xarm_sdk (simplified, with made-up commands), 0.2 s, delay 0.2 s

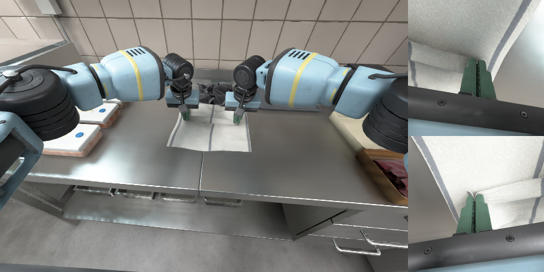R 666 -102 26, 19 0 -98, 3 100 1, 2. L 676 100 25, 18 -1 -98, 4 100 0, 3. Base. Head 3 46. Camera 204 4 404, 70 4 -72, 5 -100 0
right.set_servo_cartesian([665.5, -102.5, 25.7, 179.5, 10.9, 178.0])
right.set_gripper_position(19)
left.set_servo_cartesian([675.6, 99.8, 24.7, -179.8, 10.5, 177.9])
left.set_gripper_position(21)
base.move(0.0, 0.0, 0.0)
head.move(2.9, 45.9)

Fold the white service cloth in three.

right.set_servo_cartesian([662.9, -106.5, 20.6, 179.3, 9.0, 177.6])
right.set_gripper_position(0)
left.set_servo_cartesian([675.4, 95.1, 18.5, -179.6, 8.6, 176.9])
left.set_gripper_position(4)
base.move(0.1, 0.0, 0.0)
